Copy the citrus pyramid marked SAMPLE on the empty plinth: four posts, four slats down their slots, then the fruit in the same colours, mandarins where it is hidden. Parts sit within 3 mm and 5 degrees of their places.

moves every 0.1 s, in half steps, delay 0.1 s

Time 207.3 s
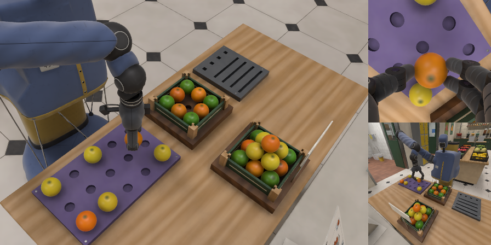C550 R480708407498600508491492599043t500467676i515532678m485532678e382597362

R585470598510500499500e584502534
R585472598510500499500e585504536
R585476598510500499500e586508539
R585482598509500500500e587512542
R583494597507500499500e591520542
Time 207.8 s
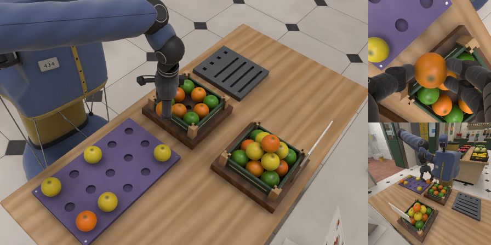C550 R500702430498599515491485598043t500467676i515532678m485532678e401597371

R580510594507500499500e588526540
R564532573e575534526
R543548550504502497500e557540509
R523546524
R507532508
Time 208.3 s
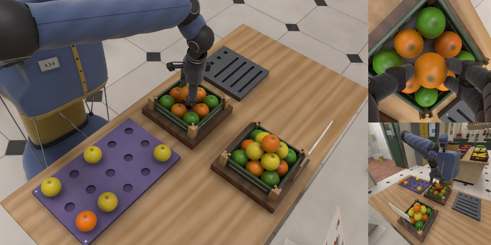C550 R518707451497598520491480598043t500467676i515532678m485532678e423603381

R499514502
hold
hold
hold
R502506501
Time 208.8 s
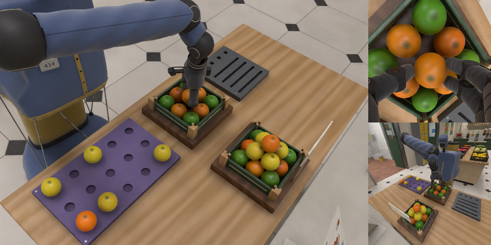C550 R519712452498598520491479597043t500467676i515532678m485532678e425606380

R502512501
R502516501
R502514501
R499512502
R498508503
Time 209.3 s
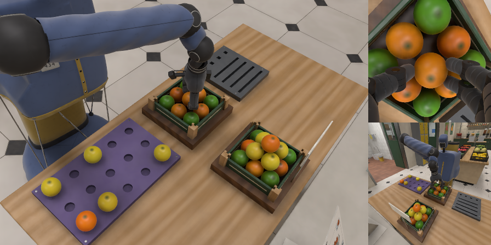C550 R520715452498598520491479597043t500467676i515532678m485532678e426608379

hold
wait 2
Rt500507499i500495499m500495499
R501496503t500501500i500500501m500499500
R500492500t500498500i500502500m500502500
R500486500t500498500i500503500m500503500
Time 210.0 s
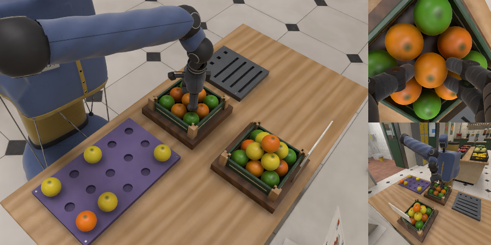C550 R520716452498598520491479597045t500466677i515533678m485533678e426609379

R500476500
R498466499t500498500
R493464484498504499500t500498500e478480499
R484468463496512500500t500498500e466480488
R468482434493528501500e451490468
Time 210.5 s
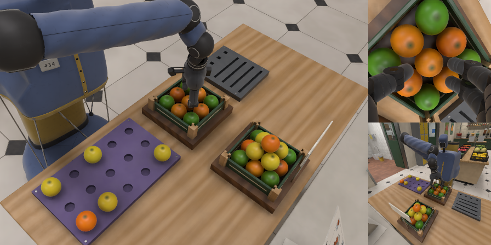C550 R519710450499598520492480598049t500464676i515536678m485535678e423605379

R457498409490542501500e440498455
R451508392485552503500e439500454
R450510389484558505500e445498460
R450510389483558506500e450498467
R451512392484556507500e457500474
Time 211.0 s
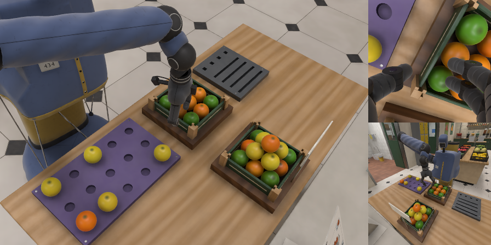C550 R508709425503599510531490595050t500463676i515536678m485536678e407604368

R459518406487544507500e467506477
R469520425490532506500e475494491
R480520454493518505500e487486507
R489516478496508503500e496486511
R497510494
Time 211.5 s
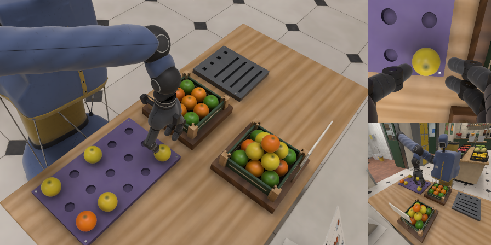C550 R498715402500600500563500578050t500463676i515536678m485536678e397602364

hold
hold
hold
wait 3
R500496504
hold
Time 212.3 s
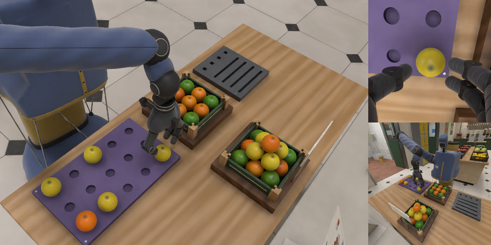C550 R498716401500600499563500577050t500463676i515536678m485536678e397601365

hold
hold
R499516502499502502500t500496500i500504500m500504500
R499536502
R501546503t500497500
R501544503498502499500
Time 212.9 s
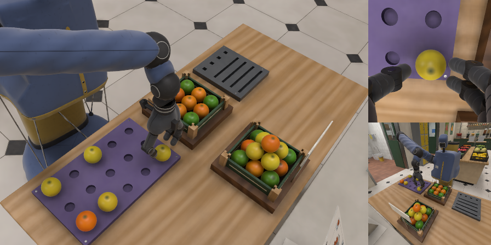C550 R498721401499600499564501577056t500460676i515539678m485538678e400605363

R498534503e511516492
R501520503
R501506503
hold
hold
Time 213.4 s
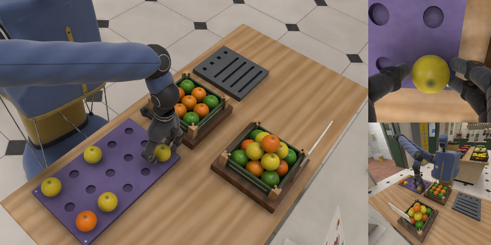C550 R498727401500600499565501576057t500459676i515539678m485539678e401607362

hold
Rt500504500i500496500m500496500
Rt500505500i500495500m500495500
Ri500495500m500495500
Rt500505500i500495500m500499500
Rt500502500i500498500m500498500
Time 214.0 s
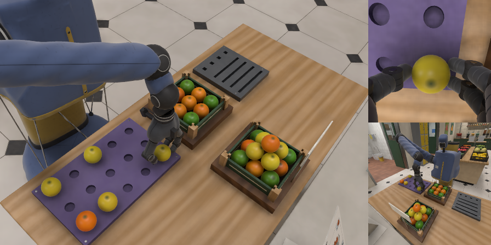C550 R498727401500600499565501576050t500463677i515535678m485536678e401607362

Rt500507499i500494499m500494499
Rt500512497i500490498m500489498
Rt500513496i500489497m500489497
R501496503t500515496i500488497m500488497
R500486504
R502472508
R507454525
R514440545501498498500
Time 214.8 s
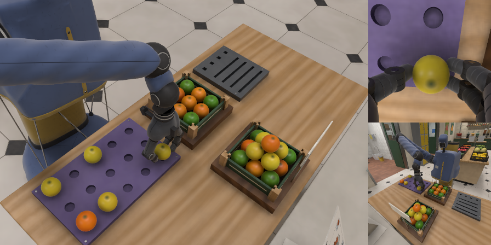C550 R498725401500600499565501576045t500466676i515533678m485534678e401606363

R525434574503498499500e518470538
R531438596503500499500e534472546
R536446612504500497500e541478549
R538454616505500496500e544488543
R537460617506500497500e546492544
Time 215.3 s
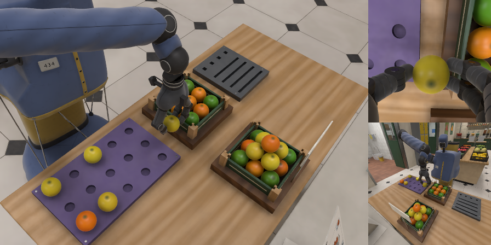C550 R504710421501600500564499577045t500466676i515533678m485534678e406598373

R537464617506498497500e550494546
R537468617505498496500e551496547
R536474615505500496500e551500547
R531492600e548508541
R527508579504500497500e543514529
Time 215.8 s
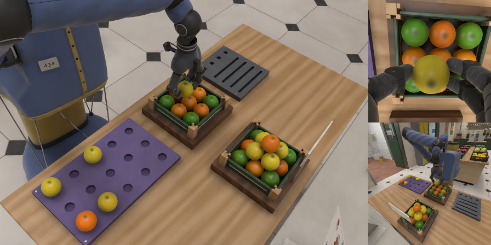C550 R514702452504600504564494577045t500466676i515533678m485534678e420595387

R516520546
R505522519
R500514504
hold
hold
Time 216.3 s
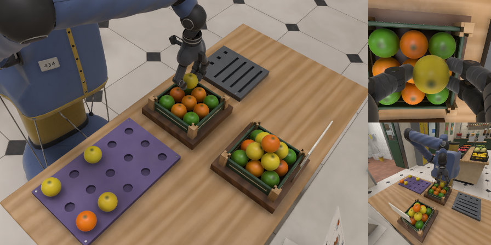C550 R518706463505600505563493577045t500466676i515533678m485534678e427598392

R499508502
R497522501501500498500
R497528501
R500526500
R501520503
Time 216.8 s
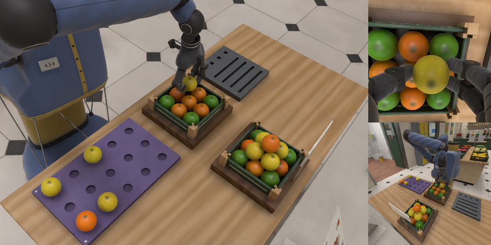C550 R518710463506600506563492577045t500466676i515533678m485534678e429602389

R498512503
R498504503
hold
hold
hold
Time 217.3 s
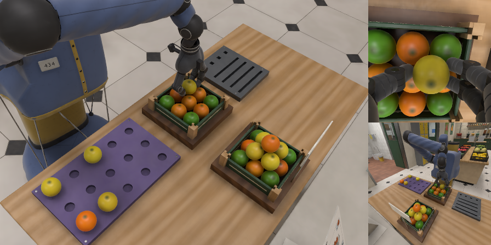C550 R518713463506600506563491577045t500466676i515533678m485534678e429603389

hold
R500500500
hold
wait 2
Rt500507498i500495499m500494499
R499496502t500501500i500499500m500500501
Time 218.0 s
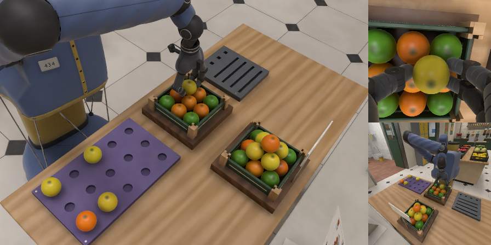C550 R518713463506600506563491577045t500466676i515533678m485534678e429603388

R499492502t500498500i500502500m500502500
R499486502t500497500i500503500m500503500e496490507
R499476502t500497500i500504500m500503500
R497464501t500497500m500503500
R490452494t500497500i500502500
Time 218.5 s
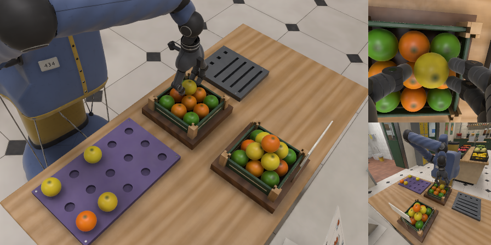C550 R518710462506600506563491577053t500462676i515537678m485537678e428601389

R478446483i500502500
R448456457499500502500e441474471
R421474433498500503500t500499500e421480449
R405492416498500503500e411492434
R400508412496500503500e409502430
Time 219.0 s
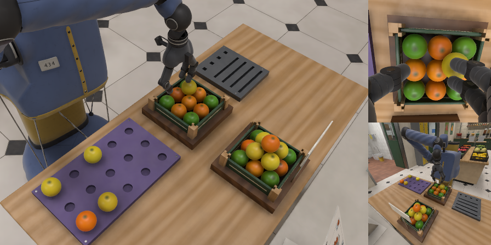C550 R505700451505600505563492577057t500460676i515539678m485539678e414595383

R399516411495500504500e408506432
R399520414e407510436
R399522414495500504500e406512443
R400522412494500506500e404514446
R400520412e401516451
